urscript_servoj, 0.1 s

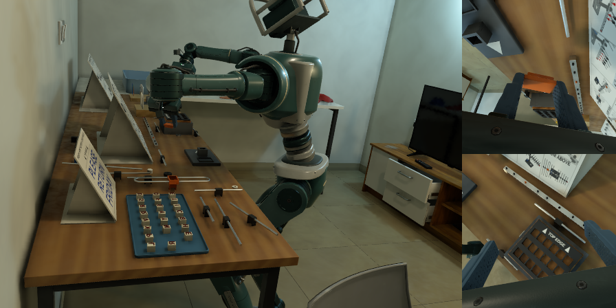R joints 96 36 -98 45 136 -86 -85, 606 -243 213, -2 64 -77, 100 3 1, 110. L joints 90 61 -97 119 103 -52 152, 411 131 139, 10 -57 -82, 98 17 0, 39. Torso joints 350. Base. Camera -354 1438 509, 34 -89 -30, -91 -39 11
servoj([1.6801, 0.6351, -1.7189, 0.7805, 2.3777, -1.5022, -1.4898]) # right
rq_move(0) # right
servoj([1.5692, 1.0713, -1.6952, 2.0796, 1.7932, -0.8995, 2.6450]) # left
rq_move(166) # left
set_torso([0.350])
set_base([0.000, 0.000, 0.0000])

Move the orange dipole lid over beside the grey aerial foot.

servoj([1.6730, 0.6361, -1.7194, 0.7825, 2.3774, -1.4957, -1.4939]) # right
servoj([1.4445, 1.0359, -1.7503, 2.0563, 1.7239, -0.8075, 2.5350]) # left
rq_move(189) # left
set_torso([0.354])
